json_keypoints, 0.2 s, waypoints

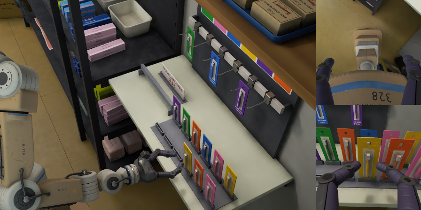R 219 -662 104, 80 -58 -18, -59 -81 0, 28, tips 0 -22 146, 0 22 147. L 283 -26 437, 0 0 -100, 0 -100 0, 126, tips 0 75 146, 0 -74 147. Base. Camera -442 -917 1124, 61 30 -73, 45 -89 1
{"right": {"points": [123.3, -592.8, 125.3, 233.0, -642.6, 104.1, 205.0, -681.4, 104.2], "thumb": [0.0, -22.5, 146.2], "index": [0.0, 22.0, 146.6]}, "left": {"points": [282.8, -26.0, 556.9, 282.6, -98.8, 436.8, 282.6, 47.3, 437.1], "thumb": [0.0, 74.6, 146.0], "index": [0.0, -74.1, 146.5]}, "base": [0.0, 0.0, 0.000]}

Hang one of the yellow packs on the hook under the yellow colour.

{"right": {"points": [134.2, -602.5, 119.8, 244.4, -651.2, 98.3, 216.5, -690.5, 98.4], "thumb": [0.0, -23.0, 146.2], "index": [0.0, 22.2, 146.8]}, "left": {"points": [283.3, -26.3, 556.8, 283.0, -99.1, 436.6, 283.0, 47.0, 436.9]}}
